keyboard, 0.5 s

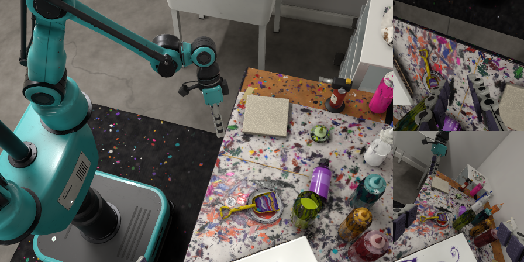R -130 866 149, 49 38 79, 85 -41 -33, 116. L -25 1111 598, 12 90 -41, -16 42 89, 30. Camera 1289, -7 88 47, 100 8 0

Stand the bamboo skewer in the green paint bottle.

L> d22 f56 s13 i13 e13 l10
